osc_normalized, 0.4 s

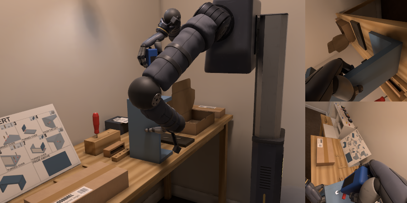R 363 58 433, -4 5 -100, 79 61 0, 35, tips 10 21 124, 23 70 125, 7 72 125, -10 43 55, -22 42 51. L 370 89 150, 96 -10 -26, 14 98 15, 10, tips 16 -32 124, 23 -58 125, 5 -56 125, -12 -53 121, -27 -55 110. Base. Camera -181 1200 569, 42 -88 -23, -91 -42 -4

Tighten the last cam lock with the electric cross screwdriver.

[-0.001, -0.003, -0.029, 0.000, 0.000, 0.000, 0.58, 0.006, 0.001, 0.000, 0.000, 0.000, 0.000, 0.000, 0.000, 0.000, 0.000, 0.000, 0.000, 0.000, 0.000, 0.000, 0.000, 0.000, 0.000, 0.000, 0.000, 0.000, 1.00, 0.000, 0.000, 0.000, 0.000, 0.006, -0.006, 0.000, 0.000, 0.000, 0.000, 0.000, 0.000, 0.000, 0.000, 0.000, 0.000, 0.000, 0.000]
